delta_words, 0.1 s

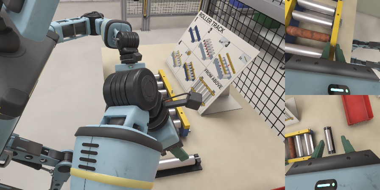R 97 387 281, 52 85 11, 20 0 -98, 55. L -20 495 575, 12 77 -63, -98 -1 -19, 18. Base. Camera 564, 2 65 76, 100 -4 0

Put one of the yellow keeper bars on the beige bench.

R right 0 L up 3 tipaway 0 close 7 B500500500
